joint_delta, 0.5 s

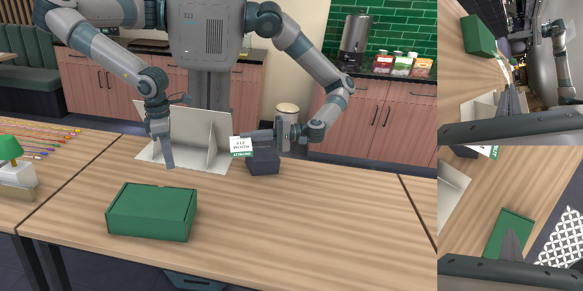R joints 97 20 -118 100 96 -56 -28, 572 -32 219, -3 14 -99, 97 25 1, 0. L joints -17 53 -13 117 131 -54 -6, 350 184 220, 11 -99 -12, 1 -12 99, 0. Torso joints 894. Base. Camera 1336 178 724, -87 -7 -48, -10 99 4

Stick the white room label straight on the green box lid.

R516494466428500453583500 L771365326388373500639499 T501 B500500500
